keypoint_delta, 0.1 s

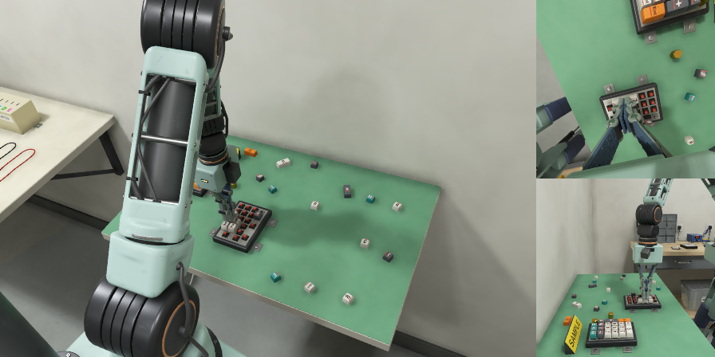R -175 794 731, 1 100 1, 45 -1 89, 0. Base. Camera 847, -7 69 73, 100 10 0

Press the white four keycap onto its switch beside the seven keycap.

R504495501487500479508500520 B500500500
